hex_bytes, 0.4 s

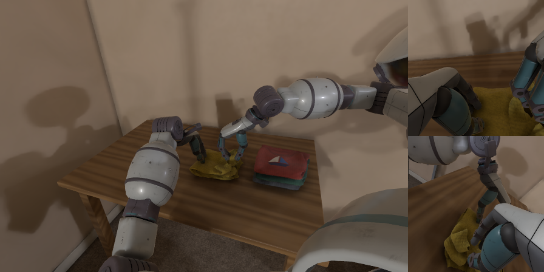R 87 470 694, 0 100 -2, -94 1 33, 18, tips 22 39 153, 30 77 155, 6 78 154. L -36 509 753, 37 93 -1, -1 -1 -100, 18, tips 21 -39 153, 30 -77 155, 6 -78 155. Base. Camera 551, -3 48 88, 100 5 0

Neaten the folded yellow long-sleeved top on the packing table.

8398677FD7E67D9838D94800800800800800800800800800800800800800800800D718008008008008008008008077EF800800800
